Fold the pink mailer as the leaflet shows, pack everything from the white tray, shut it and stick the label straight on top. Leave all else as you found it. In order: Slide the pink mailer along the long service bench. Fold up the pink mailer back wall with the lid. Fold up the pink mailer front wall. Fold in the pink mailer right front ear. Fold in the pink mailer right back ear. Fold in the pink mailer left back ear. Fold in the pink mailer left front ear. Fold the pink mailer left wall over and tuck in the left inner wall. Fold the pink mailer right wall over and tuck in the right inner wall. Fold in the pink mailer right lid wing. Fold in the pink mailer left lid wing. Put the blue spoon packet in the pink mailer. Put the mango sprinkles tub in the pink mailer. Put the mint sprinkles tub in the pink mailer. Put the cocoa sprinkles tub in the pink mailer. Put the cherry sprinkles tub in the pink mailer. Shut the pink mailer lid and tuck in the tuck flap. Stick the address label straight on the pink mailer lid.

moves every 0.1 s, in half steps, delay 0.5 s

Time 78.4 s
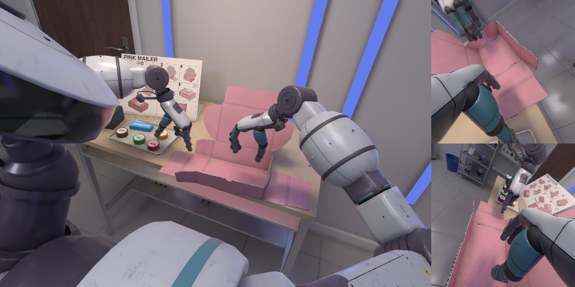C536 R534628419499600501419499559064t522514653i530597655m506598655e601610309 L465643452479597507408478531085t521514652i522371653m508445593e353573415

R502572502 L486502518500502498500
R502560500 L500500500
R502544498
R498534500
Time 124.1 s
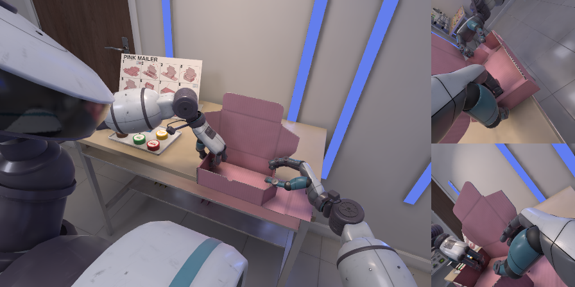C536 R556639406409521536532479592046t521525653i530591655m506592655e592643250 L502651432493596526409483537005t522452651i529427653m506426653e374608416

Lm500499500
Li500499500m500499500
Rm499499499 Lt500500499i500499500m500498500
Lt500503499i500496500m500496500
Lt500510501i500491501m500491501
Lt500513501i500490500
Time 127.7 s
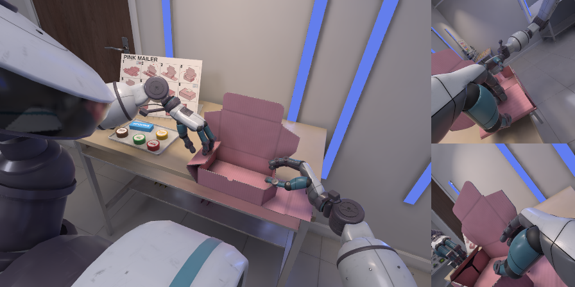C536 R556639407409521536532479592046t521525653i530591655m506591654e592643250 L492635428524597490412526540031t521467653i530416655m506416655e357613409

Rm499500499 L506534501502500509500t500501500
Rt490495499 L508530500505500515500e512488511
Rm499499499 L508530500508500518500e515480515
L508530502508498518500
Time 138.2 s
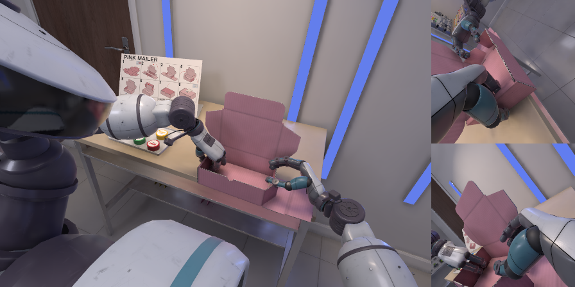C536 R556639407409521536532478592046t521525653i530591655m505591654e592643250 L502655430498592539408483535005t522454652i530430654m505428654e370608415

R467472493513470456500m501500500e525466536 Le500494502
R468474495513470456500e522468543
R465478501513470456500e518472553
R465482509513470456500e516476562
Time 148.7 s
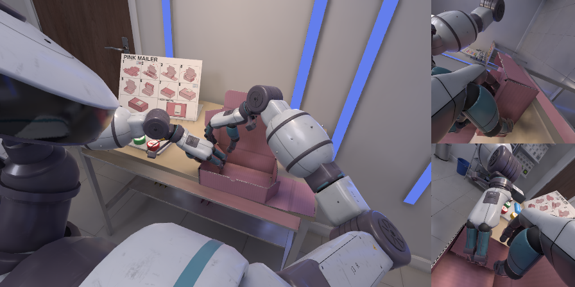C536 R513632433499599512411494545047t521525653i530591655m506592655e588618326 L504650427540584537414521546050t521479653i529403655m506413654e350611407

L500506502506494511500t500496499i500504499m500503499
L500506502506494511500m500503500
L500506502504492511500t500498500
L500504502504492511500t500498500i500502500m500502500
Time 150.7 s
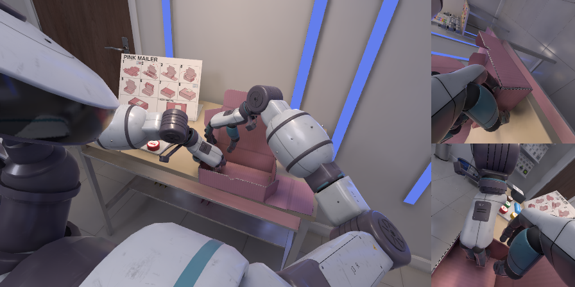C536 R513632434499599512411494545047t521525653i530591655m506592655e588618326 L502654430503584555405486527014t522458651i529423653m506425654e364610413

Lt501489497i500505499m501509497
Lt501488497i500506499
L500500500t501487496i500507498m500510496
Lt501485495i500508497m500511495
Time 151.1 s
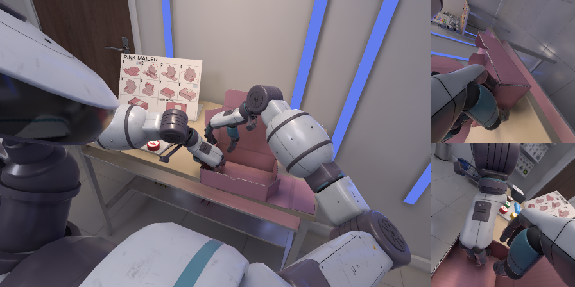C536 R513632434499599512411494545047t521525653i530591655m506592655e588618326 L502654430503584555405486527006t522454650i529427652m506428654e364610413

Lt501484495i500509497
Lt501483494i500509497m501511495
hold
Lt501482494i500510496m501512495
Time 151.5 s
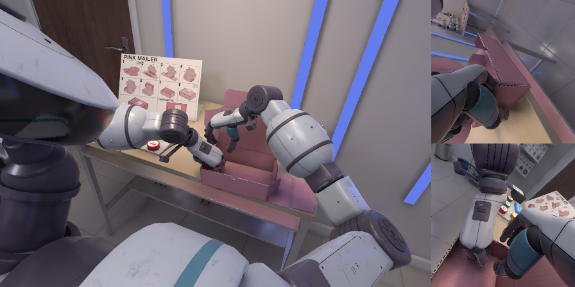C536 R513632433499599512411494545047t521525653i530591655m506592655e588618326 L502654430503584555405486527005t522454651i529428652m506429654e364610413

hold
R500502500500498500500
R501506504498490502500
R500510508498482502500
R500512512495478503500
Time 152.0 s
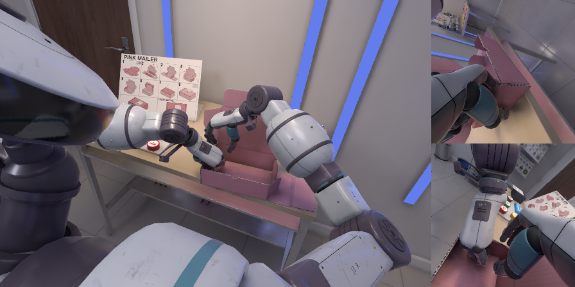C536 R513632433499599512411494545047t521525653i530591655m506592655e588618326 L502654430503584555405486527004t522454651i529429653m506429654e364610413

R500516510496478501500
R501524506498486502500
R502530502 L500502500500500502500
R502526500e501504494 L502502500503500507500
R504530499 L502502500504500511500
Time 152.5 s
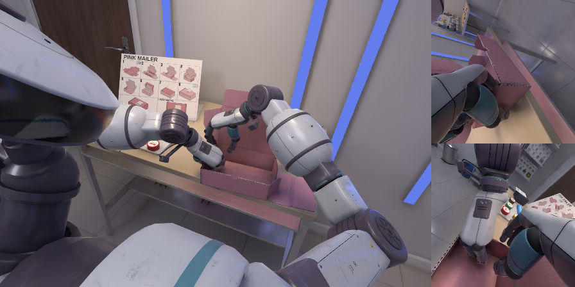C536 R513633434497599511408493538047t521525653i530591655m506592655e587619328 L502654429503584555405486527004t522454652i529429652m506430655e364610413

R504534499i500499500 L502502500503498513500
R504538499 L502504500503498513500
R504538499m500500503 L502502500502500509500
hold
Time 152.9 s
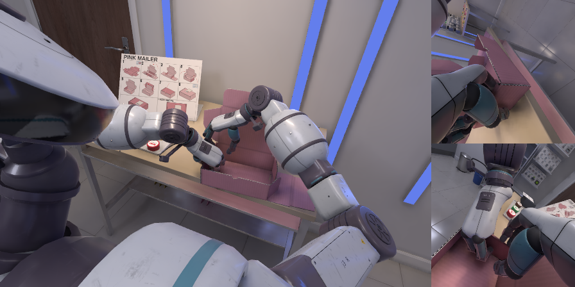C536 R513637436494599509404492528047t521525653i530592655m506592654e584620331 L502654430503584555405485527004t522454652i529429653m506429655e364610413

R504538501 L500502502
Rm500501504
hold
hold
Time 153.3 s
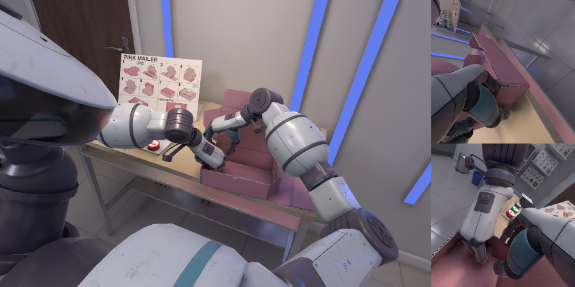C536 R513638436493599510405490528046t521525653i530592654m506591652e584620329 L502654429496582557406477526005t522454652i529428653m506430655e369609415

Rm501502505
hold
R504542501
R506546499m500503505
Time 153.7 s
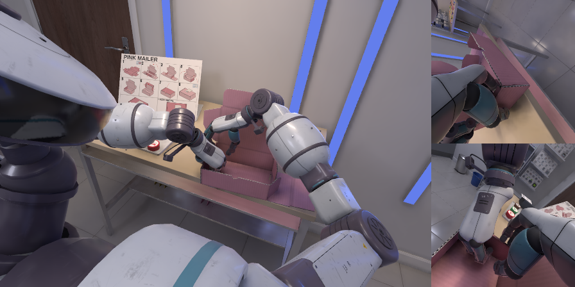C536 R513638436492599511405489528046t521525653i530591654m506591653e584621329 L502654429495581558407476526005t522454652i529428653m506430655e370608415

R506552499 Lt501483494i500512496m500513494
R506556499
R506558499m500504505
Ri500498500
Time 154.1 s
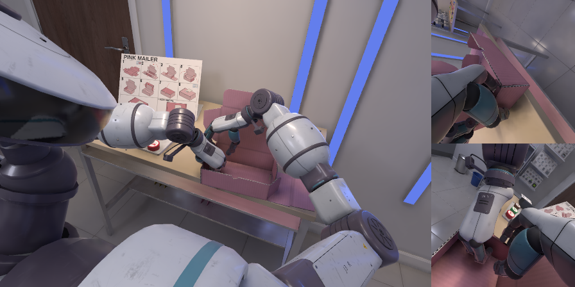C536 R513638436492599511405489528046t521525653i530591655m506590653e584621329 L502654429495581558407476526005t522454652i529428653m506430655e370608415

hold
hold
R504530501t500502500m500501503 L504500503497492493500t501488496i500509497m501509495
R504502501t500505500i500495500m500497501 L505498503494486489500t500496499i500503499m500503499
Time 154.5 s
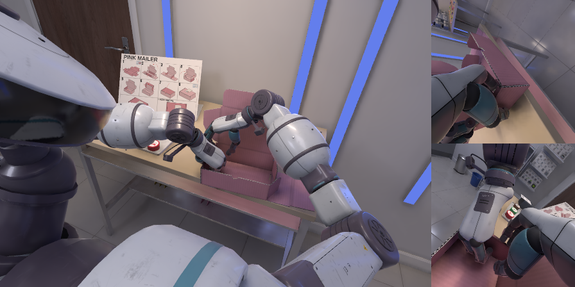C536 R513638435491599512405488528046t521525653i530592654m506590654e585622328 L502654429495581558407475526005t521454652i530428653m505429655e370608415

R504476501i500499500m500495501 L506498501493492484500t500499500i500499500m500499500e481504494
R511452496496500491500t500504500m500494500 L506496499495504483500t500500499i500498500
R535452477504502491500t500503500i500502500m500495500 L503494496495510485500t501500499i500498500m500499499
R562472456513502488500t500503500e549480441 L501494496495510485500i500498500
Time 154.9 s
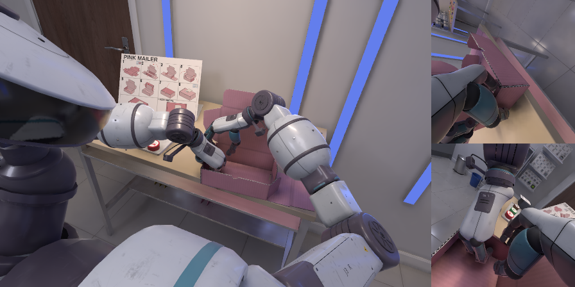C536 R513638435490599512405487528046t521525653i530592654m506591654e585622328 L502654429495582558407475526005t521454652i530428653m505430655e370608415

R579490445517502489500i500496499m500498499e558490416 L500496498495510483500t500503500i500496500m500497499
R581490445519502490500t501509498i500490498m500496498e555494411 L502498498493510484500t500508501i500492501m500491500
R580496449519502490500t500501500i500497500m500499500e547496412 L500498500489510485500t500513501i500488501m501487500
R580500458516502491500i500498501m500501501e543494413 L500496500484510488500i500489501
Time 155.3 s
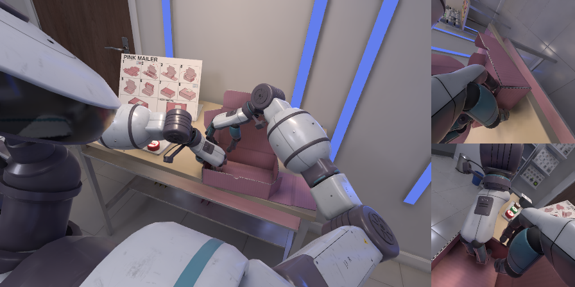C536 R515633435494599509404492528039t521529653i530591655m506587655e585618330 L504654429501584554404486523008t521456652i530427653m505428656e366610414

R587508467514502493500t499496501i500502501 L500496502483508494500t500506501i500494501
R589516476514502493500t500506499i500496499m500498499 L502498502482504498500i500499501
R592518480514504491500t500499500i500497500m500501500 L503498505483500503500i500501500
R585518483512502492500m500501500 L501500504485500505500i500502500
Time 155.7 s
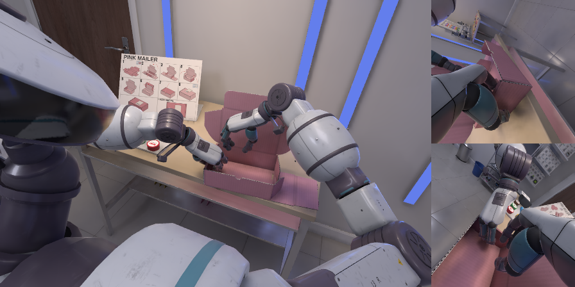C536 R530628425503598521405496530031t522534653i530587654m506582654e596615315 L504653428515586550405499531016t521459652i530422653m505424655e360611412

R553512489507500495500 L501500504487500505500
L501500504487500505500
R500502502 L501500504485500505500
L499500504485500505500t500501500
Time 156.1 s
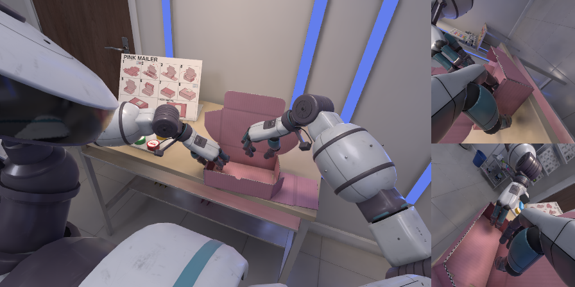C536 R548629418509594532405499531029t521534653i530585654m506583654e604614297 L505652428522590538407508535036t521470653i530412655m506414655e357609411

R500500500 L502500502485500505500
L502500502487500503500
L502500502491500502500
hold
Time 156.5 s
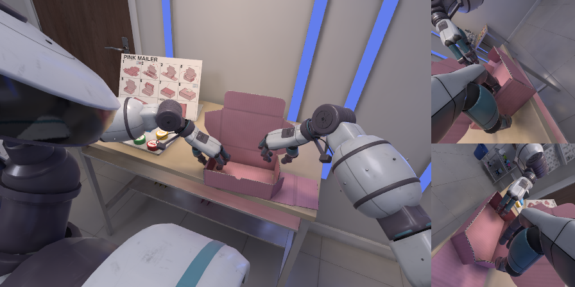C536 R560632416513592538405500531030t521533653i530583655m506583654e607614289 L505651428519594529406508534035t521470653i530414655m506414655e360608412

hold
hold
hold
R514530509502498498500t500501500i500498500m500498500
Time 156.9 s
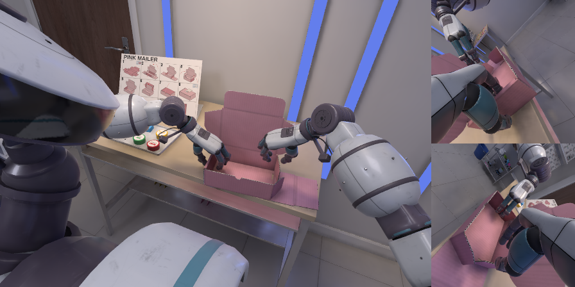C536 R560631416513592538405500531030t521533653i530583655m506583654e607614289 L505652429516597518406509534036t521471653i530414655m506414655e362608413

R525560517504494499500t500504500i500495500m500495500
R521572517e491524492
R510562512t500504500i500495500m500495500e493518492
R503538505t500503500i500495500m500495500e497510495
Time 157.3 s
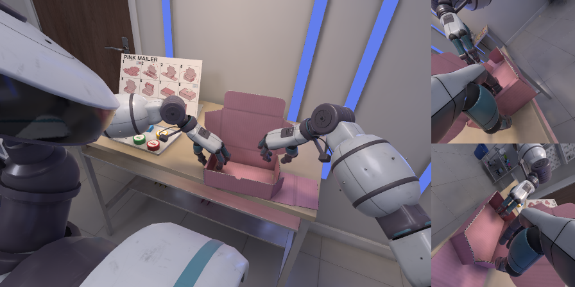C536 R560631416513592538405500531030t521533653i530583655m506583654e607614289 L505652429515597516406509534036t521471653i530414655m506414655e363608414

Rt500503500i500495500m500495500
Rt500503500i500495500m500495500
Rt500503500i500495500m500495500
Rt500503500i500495500m500495500
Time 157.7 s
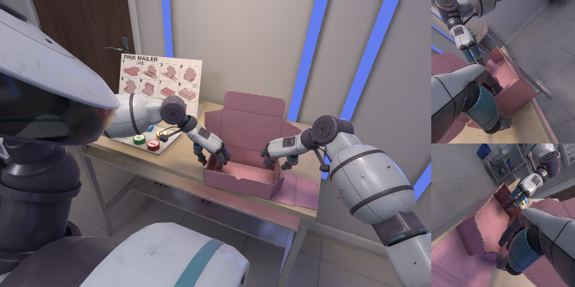C536 R564643419512591539404500529022t522536653i530578655m506579654e605618288 L505652429515597517406509534036t521471653i530414655m506414655e363608414

Rt500504500i500494500m500495500
Rt499504500i500494500m500495500
R498502500502500500500t499504501m500496500
R493506496507500497500t500503499i500497499m500498499
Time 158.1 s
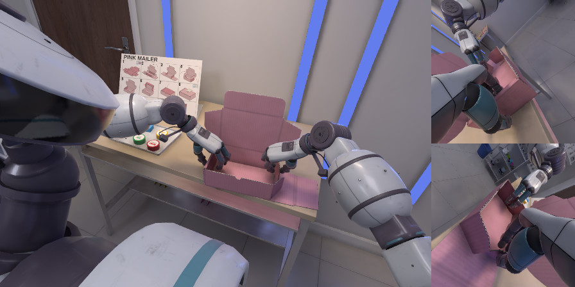C536 R564646419512591540404500529013t522540653i530572655m506573655e605619288 L505651429515597517406509534036t521471653i530414655m506414655e363608414

R487510495511500496500t502512496i500492496m501496497
R491512496509500498500t503521492i500487494m501493496
R496510497t503523491i499485493m501493496
Rt503523491i499484493m500493497
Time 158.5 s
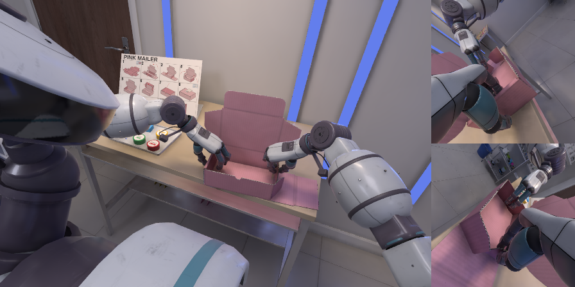C536 R564646419512591540404500529003t522543653i530566655m506567655e605619288 L505652429515597517406509534036t521471653i530414655m506414655e363608414

hold
hold
L496500501503494507500t500496500i500505500m500504500
L493500503505490515500t500494500i500506500m500506500
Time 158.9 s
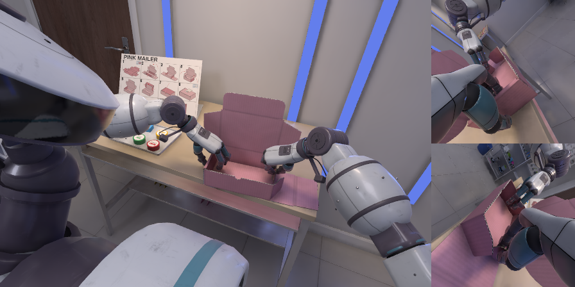C536 R562647419514588545404500529000t522546652i530564654m506565653e605620284 L505651429515597517406509534036t521471653i530414655m506414655e363608414

L498498500505492517500i500506500
L502500498505496515500t500495500i500506500m500506500
L504500499505496515500t500495500i500506500m500506500
L504500499505496515500t500495500i500506500m500506500
L504500499505496515500t500495500i500507500m500506500e528482512
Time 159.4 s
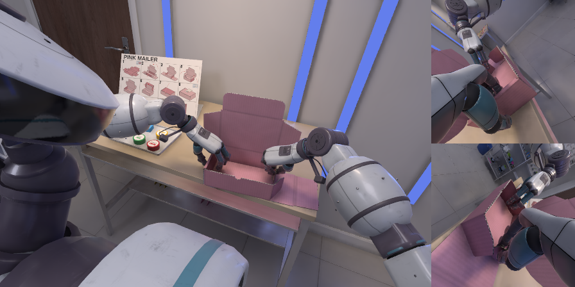C536 R562647419514588545404500529000t522546652i531563654m506565654e605621284 L504652429513598517406507532035t521470653i530415655m506414655e363608414

L504500499503498513500t500495500i500502500m500506500
L502500500502498509500t500495500m500501499
R498506498 L498500500501500504500t500495500m500499499
R492506482500506500500 L495500495500506500500t500495499
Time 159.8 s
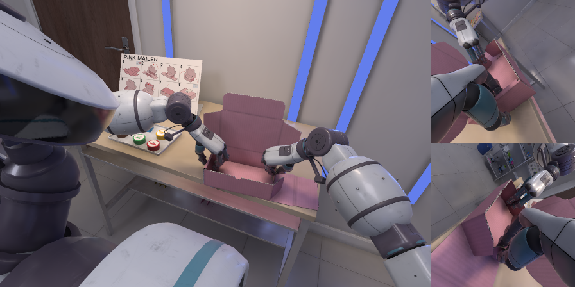C536 R562647419514588545404500529000t522546652i531563654m506565654e605621284 L504652429501598521404495528020t521463653i530423655m506422655e368604416

R485506464500512500500 L492500488500512500500i500505498m500503499
R484506452498516500500 L491498484500516500500t501488496i500512496m501507498
R485504454498516500500 L493498484500516500500t502479492i500517494m501509497
R492504472 Lt503475490i499517493m501509496
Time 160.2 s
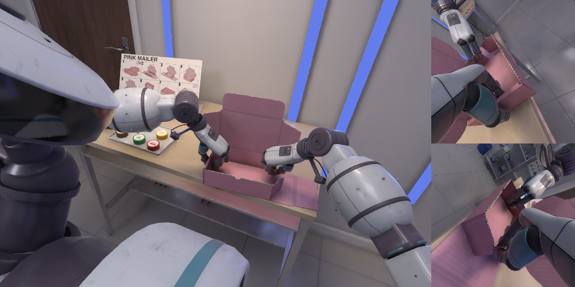C536 R562647419514588545404500529000t522546652i531563654m506565654e605620284 L504652429491597524404485526009t521457653i530427655m505428655e373602418

R496506491t504523491 Li499517493
L500502502
hold
L500500500t502482493i499513495m500506497
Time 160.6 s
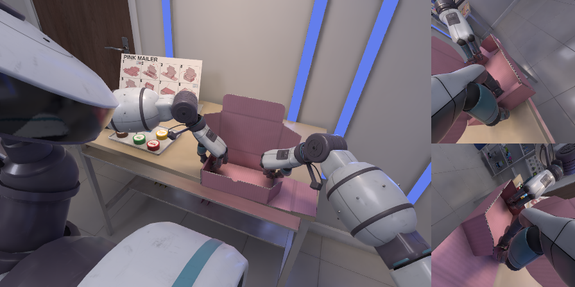C536 R560648412517588544407500536000t522546652i531563654m506565654e606620277 L503651427493597525407485533006t521454653i530428655m506428654e372602418

Lt501494498i500504499m500502499
Lt500501500i500499500m500499500
hold
Li500499500m500499500
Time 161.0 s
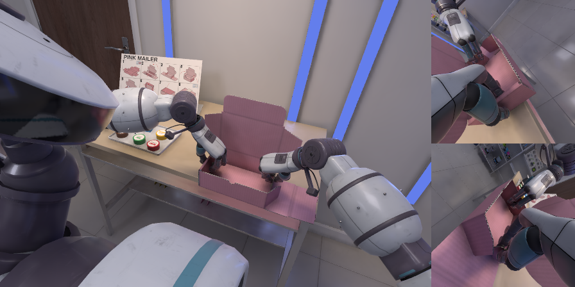C536 R559648409519588544408501540000t522546652i531563654m506565654e607619274 L502651426494597525408485536004t522453653i530429654m506429654e371602418

Lt500501500m500499500
Lt500503500i500498500m500497500
Lt500508500i500493500m500493500
Lt500510500i500490499m500491500
Lt500509500i500492500m500493500
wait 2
Rt505523491i497484493
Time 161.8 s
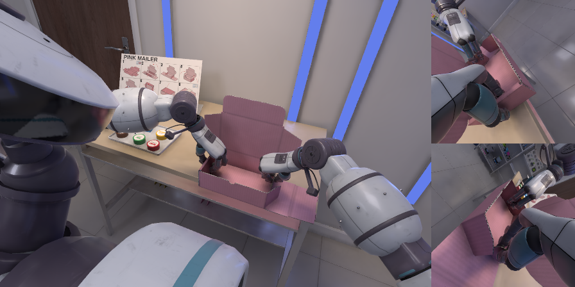C536 R559648409519588544408501540000t522546652i531563654m506565654e607619274 L502651426494597525408485536010t521457653i530426655m506426654e371602418

hold
L500496502498502498500
Ri502485494 L499472506488504487500
L496446509480506479500e469494493
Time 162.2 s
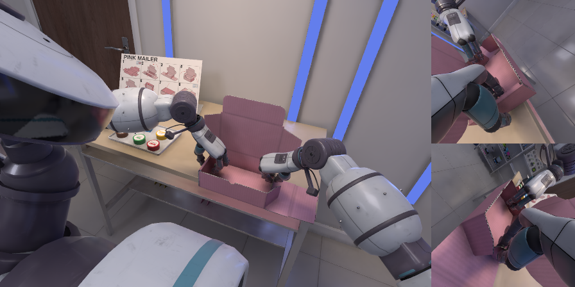C536 R559648409519588544408501540000t522546652i531563654m506565654e607619274 L502651426494597525408485536030t521467653i530417655m506417654e371602418

R502504502500502500500 L495430505483506482500e476484497
L494432499490504490500e485480501
L484456499484502488500
L471484502473502482500
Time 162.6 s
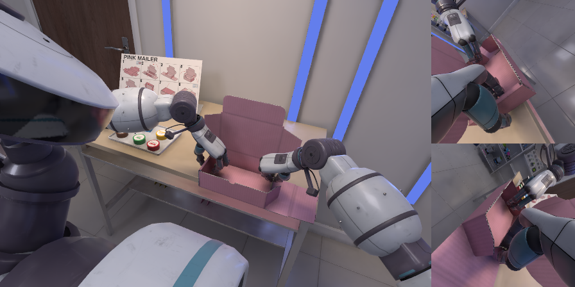C536 R559648408519588543408501539000t521546652i526563654m506565654e607619274 L502651425495597525408486537031t521468653i530417655m506416654e371602418

L460502506466502477500
L460504506468502477500
L477504503479502485500
L494504501
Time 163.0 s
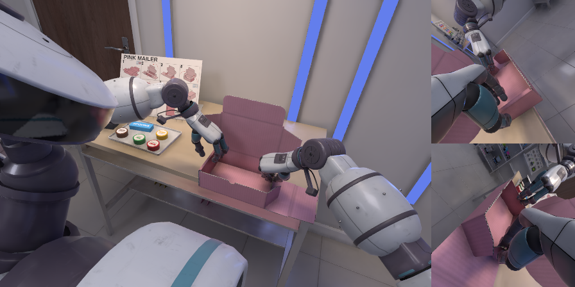C536 R558648409519588543408500540000t522546652i529563654m506565654e607619274 L502638426507599514409501541031t521468653i530417655m506416654e366599417

hold
hold
hold
L501508506
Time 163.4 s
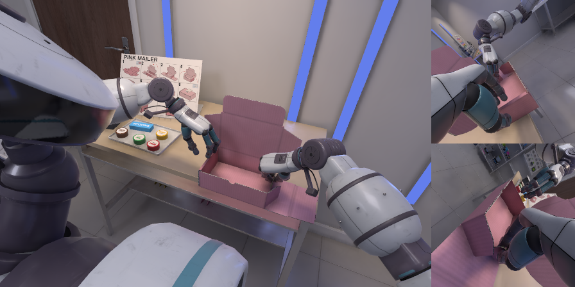C536 R558648409519588543408500540000t522546652i529563654m506565654e607619274 L495635425522597493411523540031t521468653i530417655m506416654e356605412

L504516509
L505526507
L502530502
L500530500
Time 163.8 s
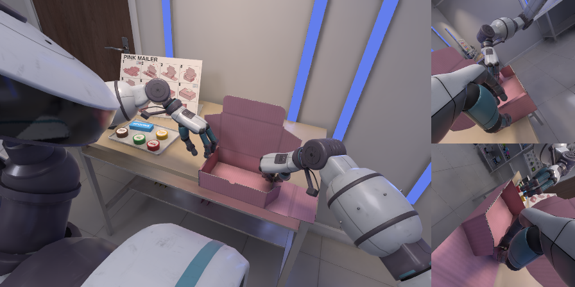C536 R559648409519588543408500540000t521546652i529563654m506565654e607619274 L494635425524596490412526539031t521468653i530417655m506416654e355607411

L500536500501500504500
Ri500484493 L504534499504500511500
L506532499507500518500e516482512
L506528499508500520500i500502500
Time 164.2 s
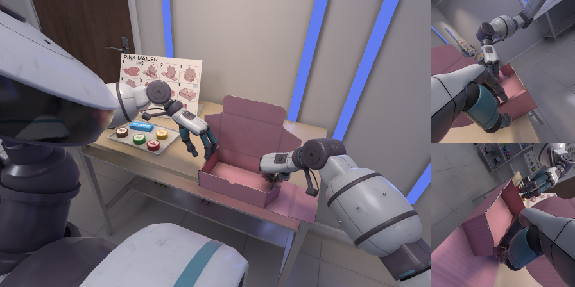C536 R559648409519588543408500540000t521546652i529563654m506565654e607619274 L495638426524596490412526539031t521468653i530417655m506416654e355608411

L506528499508500518500
L504530499507500514500i500502501m499498501
hold
L500532502
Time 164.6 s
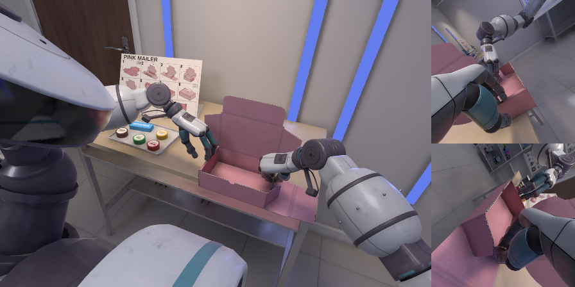C536 R558648408520588544408500540000t522546652i530563654m506565654e607619274 L495639426524596489412526539031t521468653i530415654m506417654e356609411

Lm500496501
Rt504518493i498488494m500496498 Lt500502500i500498501m500494501
Rt501506498i499496498m500499499 Lt500505500i500494501m500490501
Rt500499500i501500500m500501500 Lt500509500i500489501m500486501
